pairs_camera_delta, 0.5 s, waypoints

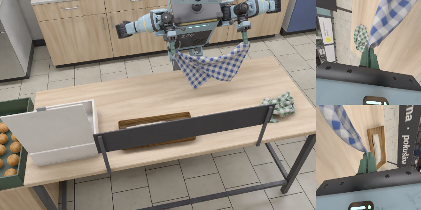R 94 -320 1817, 16 98 7, 12 5 -99, 2. L 551 -396 1872, 16 98 7, -12 -6 99, 2. Base. Camera 1386, -3 -70 -71

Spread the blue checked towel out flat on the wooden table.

R: position x=+0 y=+0 z=+0 rotation rx=-0.1 ry=+0.0 rz=+0.0 grip=-2 | L: position x=+0 y=+0 z=+0 rotation rx=-0.1 ry=+0.0 rz=+0.0 grip=-2 | base forward=-1 left=-88 turn_left=+0.0
